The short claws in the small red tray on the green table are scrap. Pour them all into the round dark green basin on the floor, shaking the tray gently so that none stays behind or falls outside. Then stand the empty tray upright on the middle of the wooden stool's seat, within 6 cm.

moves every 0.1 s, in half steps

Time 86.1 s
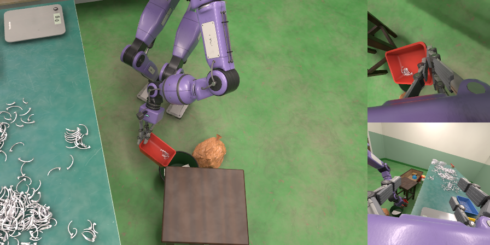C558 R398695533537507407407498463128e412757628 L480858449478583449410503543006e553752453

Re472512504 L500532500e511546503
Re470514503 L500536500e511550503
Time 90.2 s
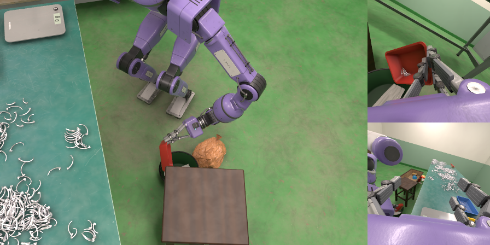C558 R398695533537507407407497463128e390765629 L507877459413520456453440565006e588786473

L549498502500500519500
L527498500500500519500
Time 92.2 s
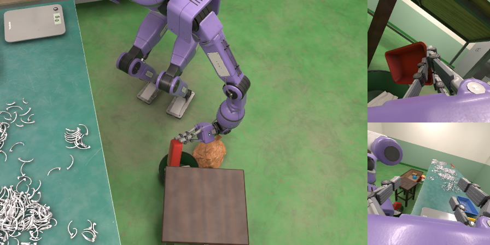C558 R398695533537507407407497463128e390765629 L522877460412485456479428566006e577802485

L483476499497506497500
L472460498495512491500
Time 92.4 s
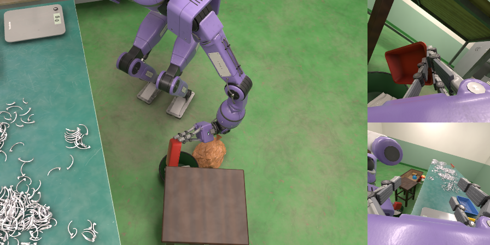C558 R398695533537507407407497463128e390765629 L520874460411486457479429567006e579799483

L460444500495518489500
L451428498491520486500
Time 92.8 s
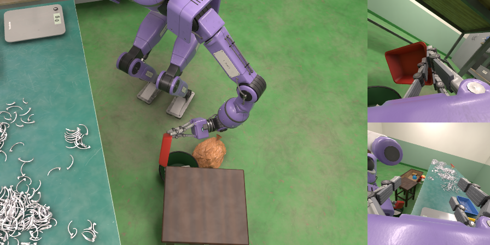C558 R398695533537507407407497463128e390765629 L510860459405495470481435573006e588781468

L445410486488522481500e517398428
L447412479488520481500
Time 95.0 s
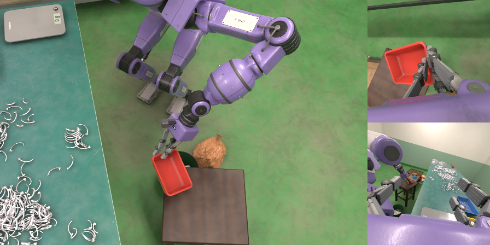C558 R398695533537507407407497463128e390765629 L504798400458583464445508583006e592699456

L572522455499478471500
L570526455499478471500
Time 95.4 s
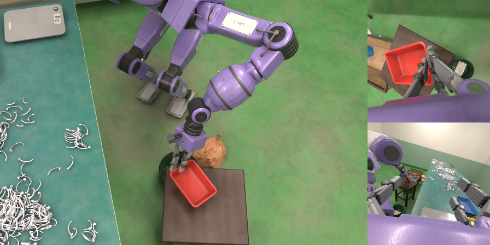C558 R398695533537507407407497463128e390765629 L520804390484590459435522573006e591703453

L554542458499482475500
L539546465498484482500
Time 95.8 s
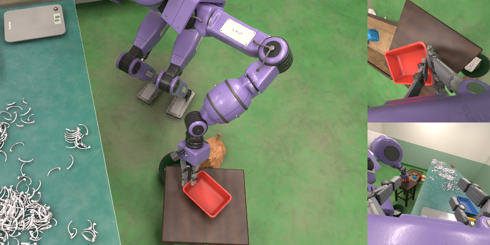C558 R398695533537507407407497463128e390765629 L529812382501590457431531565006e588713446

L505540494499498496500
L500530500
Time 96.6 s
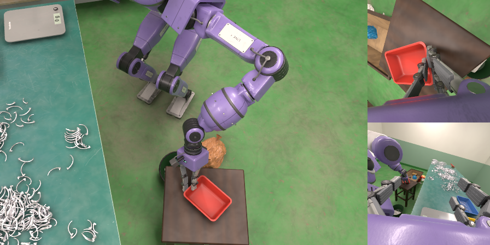C558 R398695533537507407407497463128e390765629 L530821381505590457431534564006e587718444

hold
L500506500499500503500
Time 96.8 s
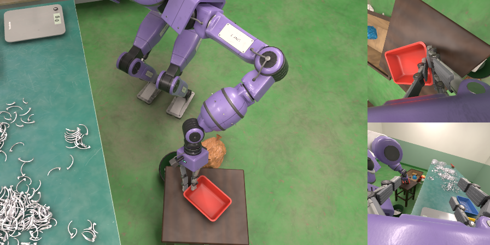C558 R398695533537507407407497463128e390765629 L530821381505590458432534564006e587719444

hold
hold
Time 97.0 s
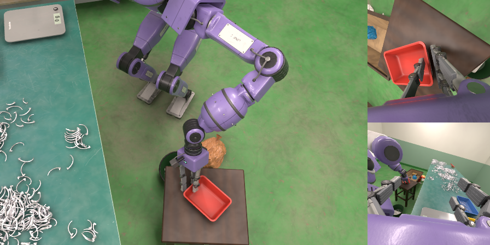C558 R398695533537507407407497463128e390765629 L530822381504590457431534564023e587719444

hold
hold
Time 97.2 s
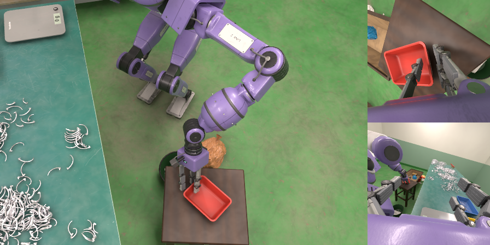C558 R398695533537507407407497463128e390765629 L530822381504590457431534564034e587719444

hold
L499492504500500500540
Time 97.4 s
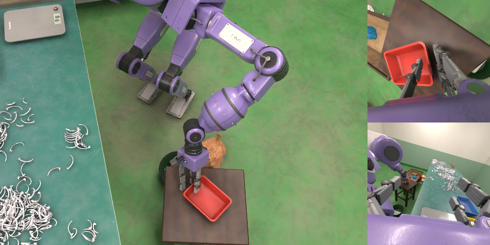C558 R398695533537507407407497463128e390765629 L530822381504590457431534564034e587719444

L499482509500500500540
L497464516500500500540
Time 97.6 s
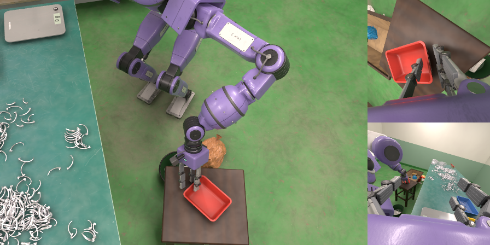C558 R398695533537507407407497463128e390765629 L530820382504590457431534564034e587717445

L499450523500500500540
L497436530500500500540
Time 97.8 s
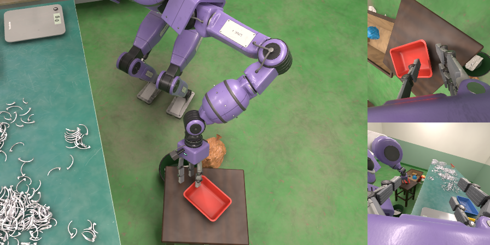C558 R398695533537507407407497463128e390765629 L530814385504590457431534564048e588713447

L496428533502500499540
L496426533502500499540
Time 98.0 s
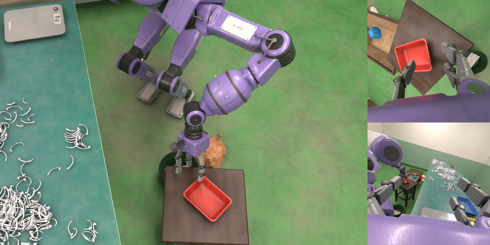C558 R398695533537507407407497463128e390765629 L529804389504590457431534564074e590706450

L497432532500500500540
L497448524500500500540e508468527
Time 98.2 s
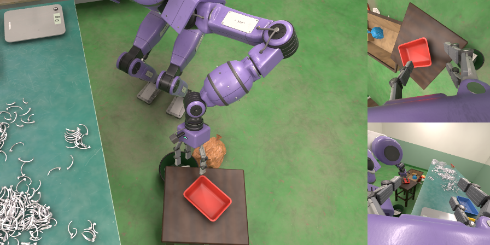C558 R398695533537507407407497463128e390765629 L529797393504590457431534564094e590700454

L498468513502500499540e507486517
L499486504502500499525
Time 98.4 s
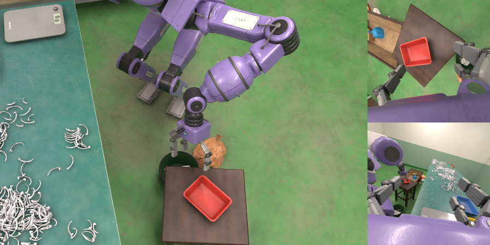C558 R398695533537507407407497463128e390765629 L529794394504590457431534564127e591699456

L501496502
hold
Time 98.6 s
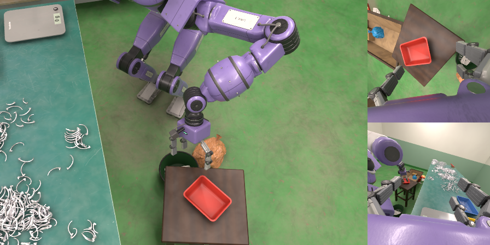C558 R398695533537507407407497463128e390765629 L529794394504590457431534564128e591698456

hold
hold
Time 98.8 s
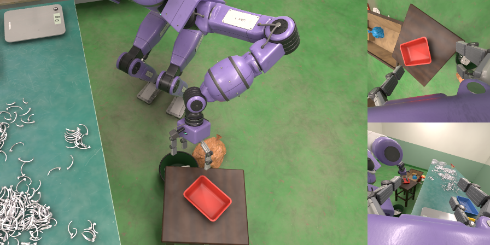C558 R398695533537507407407497463128e390765629 L529794394504590458431534564128e591698456

hold
hold
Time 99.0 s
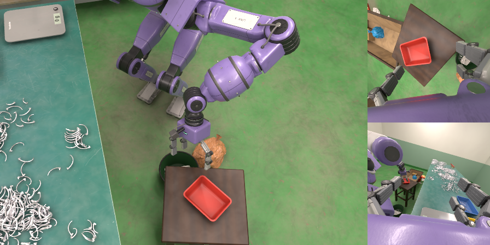C558 R398695533537507407407497463128e390765629 L529794394504590458431534564128e591698456

hold
hold
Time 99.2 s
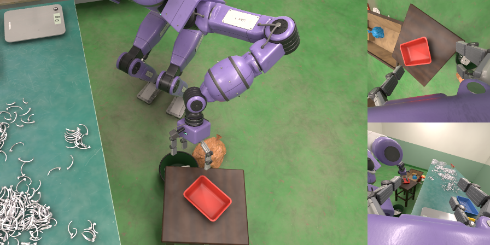C558 R398695533537507407407497463128e390765629 L529794394504590458431534564128e591698456

done
